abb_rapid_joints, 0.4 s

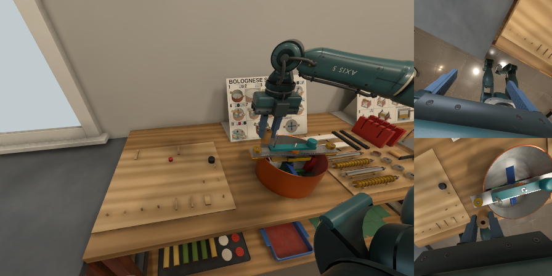R joints 128 72 -115 109 -75 98 58, 396 -361 210, -1 0 -100, -39 -92 0, 24. L joints 130 64 -89 125 -53 109 -113, 291 248 310, 0 0 -100, 0 -100 0, 110. Torso joints 336. Base. Head -24 36. Camera 109 -36 479, 74 -33 -59, -41 -91 0
T_ROB_R: MoveAbsJ [128.5,71.8,-115.2,108.9,-75.1,97.6,58.4], vmax, fine, tool0;
T_ROB_R: g_MoveTo 24.1;
T_ROB_L: MoveAbsJ [130.2,64.3,-89.4,124.8,-53.2,108.9,-113.1], vmax, fine, tool0;
T_ROB_L: g_MoveTo 110.0;
Set_torso [335.9];
Set_base [0.0,0.0,0.0];
Set_head [-24.0,36.1];

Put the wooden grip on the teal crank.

T_ROB_R: MoveAbsJ [131.1,73.8,-113.8,104.1,-75.1,103.1,49.6], vmax, fine, tool0;
T_ROB_R: g_MoveTo 14.2;
Set_head [-24.1,36.1];
